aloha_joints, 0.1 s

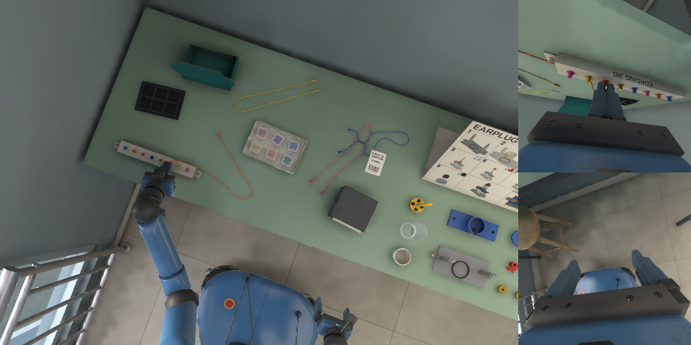R joints -9 -41 139 0 -69 -169, 298 -183 766, 48 7 -87, -2 -99 -10, 94. L joints 38 12 105 18 -80 -25, 549 498 848, 64 12 -76, -19 98 0, 5. Torso joints 587. Base. Camera 504 160 2245, 9 3 -99, 35 -94 0
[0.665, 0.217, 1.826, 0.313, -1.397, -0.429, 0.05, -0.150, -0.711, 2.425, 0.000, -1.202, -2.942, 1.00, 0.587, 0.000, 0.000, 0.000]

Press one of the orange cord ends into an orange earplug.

[0.666, 0.212, 1.816, 0.313, -1.385, -0.434, 0.00, -0.152, -0.708, 2.424, -0.001, -1.204, -2.939, 1.00, 0.587, 0.000, 0.000, 0.000]
